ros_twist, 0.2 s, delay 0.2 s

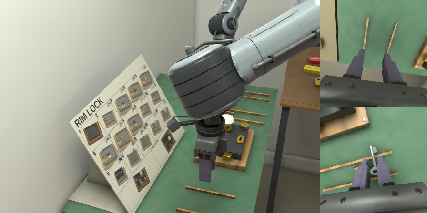R 346 -212 39, 2 21 -98, 99 -10 -1, 20. L 283 250 130, 0 0 -100, 0 -100 0, 40. Base. Camera 124 1078 826, 27 -81 -52, -95 -31 -2

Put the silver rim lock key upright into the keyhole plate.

right_twist: {linear: {x: -0.002, y: 0.008, z: -0.028}, angular: {x: 0.00, y: 0.00, z: 0.00}}
right_gripper: {position: 0.020}
left_twist: {linear: {x: 0.000, y: 0.000, z: 0.000}, angular: {x: 0.00, y: 0.00, z: 0.00}}
left_gripper: {position: 0.040}
cmd_vel: {linear: {x: 0.000, y: 0.000}, angular: {z: 0.00}}
